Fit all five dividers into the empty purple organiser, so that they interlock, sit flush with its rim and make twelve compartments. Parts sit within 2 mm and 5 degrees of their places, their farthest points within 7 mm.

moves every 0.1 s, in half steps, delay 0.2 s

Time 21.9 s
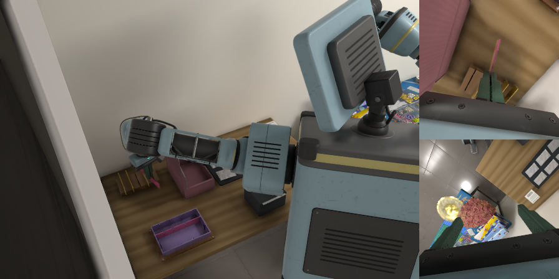C540 R618660523500600500403500525110e666636472 L430749492500600500429500429001e451648433

L527500440500462500500
L530500443500464500500
L535500446500464500500
L539500448502464499500
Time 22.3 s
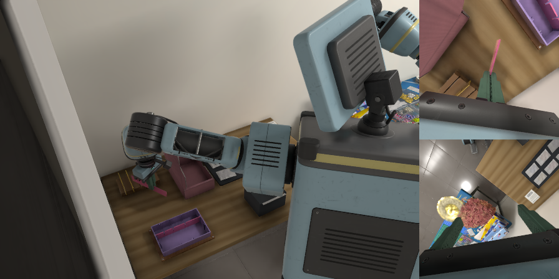C540 R618660523500600500403500525110e666636472 L435749479500600500452500412001e454639427

L542500448500464497500
L543500449499464498500
L543500449500464500500
L545500451500464500500
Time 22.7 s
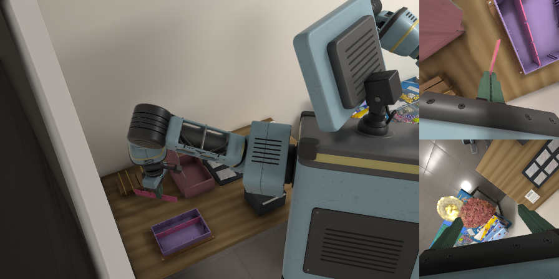C540 R618660523500600500403500525110e666636472 L443749469500600500474501403001e456633424

L543500449500464500500
L543500449500462500500
L543502449500462500500
L543504449499464498500e521474540
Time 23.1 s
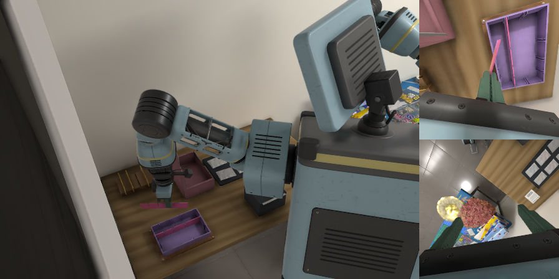C540 R618660523500600500403501525110e666636472 L454749456500600501506501400001e463623427

L540506455499468498500e512486524
L538508459500470500500e499502474
L534512463500472500500
L530522464500474500500
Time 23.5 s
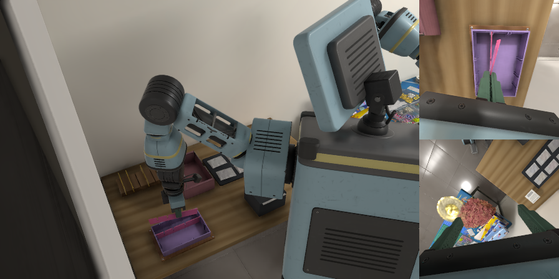C540 R618660523500600500403500525110e666636472 L463750446500600500530500405001e465620429

L523528472500478500500
L514526488
L504516499
L500508500
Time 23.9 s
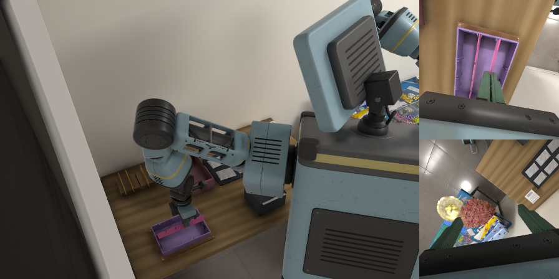C540 R618659522500600500403500525110e666636472 L468755440500600500544500410001e462626417

hold
hold
hold
hold
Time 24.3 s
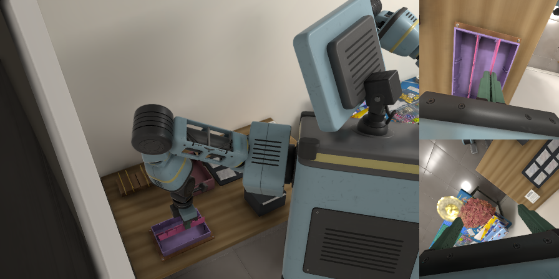C540 R618659522500600500403500525110e667636472 L468756440500600500544500410001e460629415

L499506498
L499510496
L499510496
L499510498
L499512498
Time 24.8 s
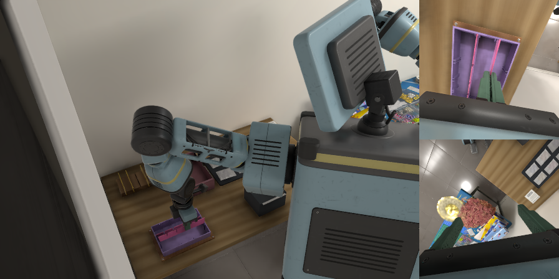C540 R618660523500600500403500525110e667636472 L468757440500600500544500410001e460630415

L500512500
L500512500
L500512500
L500512500
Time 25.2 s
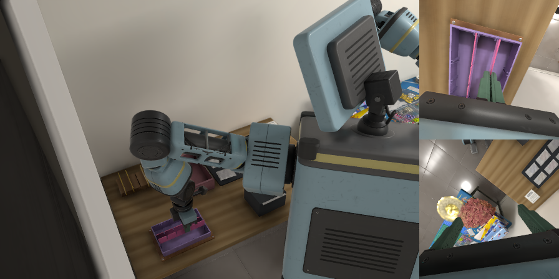C540 R618660523500600500403500525110e667636472 L467760439500600500544500410001e458633414

L500512500
L500512500
L500512500
L500512500
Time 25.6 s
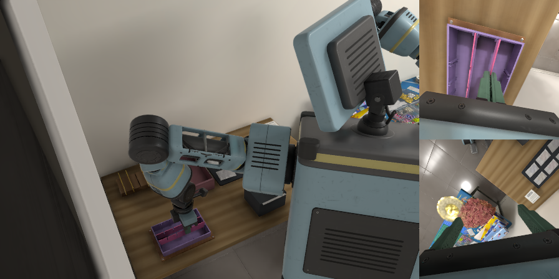C540 R618660523500600500403500525110e667636472 L467763439500600500544500410001e457636413

L500512500
L500512500
L500512500
L500510500
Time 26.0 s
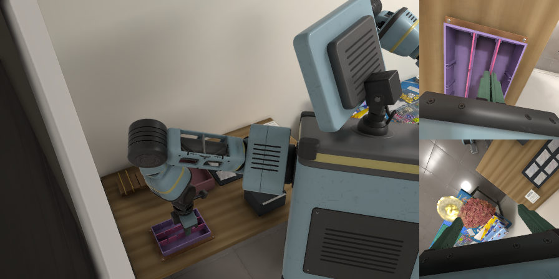C540 R618660523500600500403500525110e667636472 L467765439500600500544500410001e456638413

L500500500
hold
hold
hold
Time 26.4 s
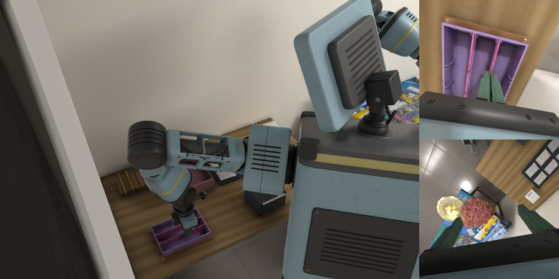C540 R618660523500600500403500525110e667636472 L468766439500600500544500410001e455639413

hold
hold
L500500500500500500521
hold
hold
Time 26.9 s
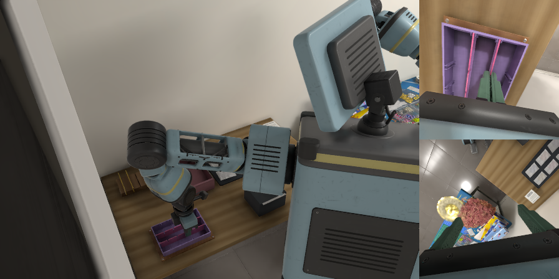C540 R618660523500600500403500525110e667636472 L468766439500600500544500410003e455639413

hold
L500496500
L500482500
L497464503
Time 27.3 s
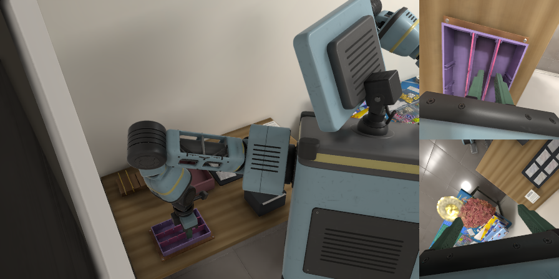C540 R618660523500600500403500525110e667636472 L468765439500600500544500410022e456639413

L488444510499508498500
L477432522499518498500e540418550
L469444537500526500500e535436562
L460466548500530500500e519464550
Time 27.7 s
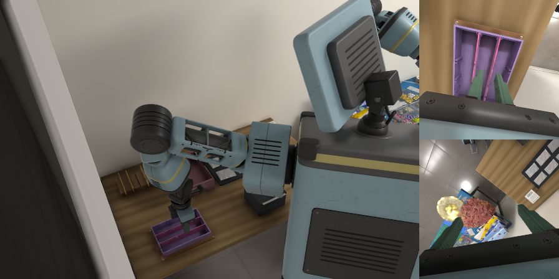C540 R618659522500600500403501525110e666636472 L466756441500600499540499408022e459630417

L454482551500534500500e501496510
L454490551502536499500e489518478
L455494552502538499500e481530474
L454498553500538500500e478536484
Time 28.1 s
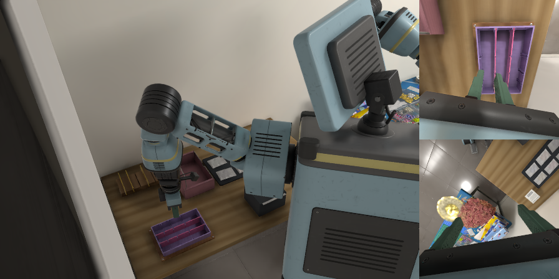C540 R618660523500600500403500525110e667636472 L457749451500600500517500402022e464621425

L452500555500538500500
L455502555500538500500
L456500556501536502500
L458500555501536502500
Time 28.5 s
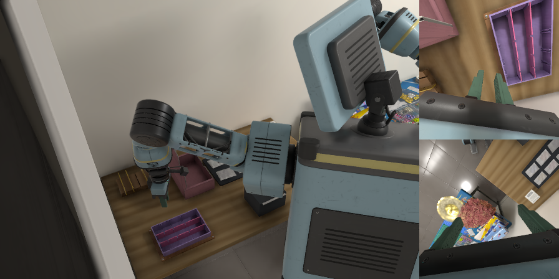C540 R618660523500600500403500525110e667636472 L446749465501600500485500401022e458631421

L461500555500536500500
L462500560500538500500
L463500561498538501500
L466500561500536500500
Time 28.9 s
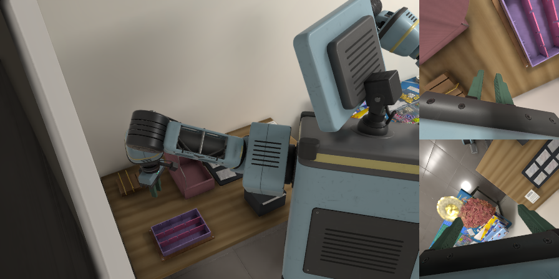C540 R618659522500600500403500525110e667636472 L438749476501600500462500407022e455637424

L469500562501536502500
L470500563501536502500
L468500564500536500500
L468502564500536500500
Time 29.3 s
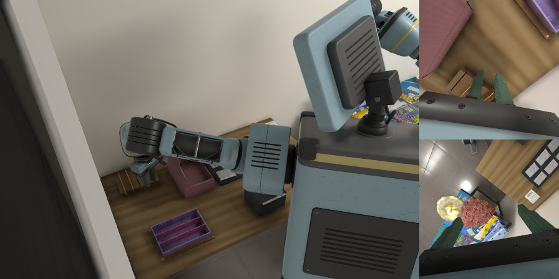C540 R618660523500600500403500525110e667636472 L431749489501600500438500422022e451646430

L468504564501536502500
L470506563501536502500
L473508558498534501500
L478514548498528501500
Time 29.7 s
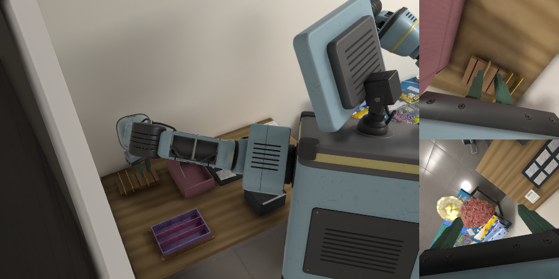C540 R618660523500600500403500525110e667636472 L424749503501600500419501441022e449656439

L486516530501518502500
L493516514
L498510504500502500500
hold
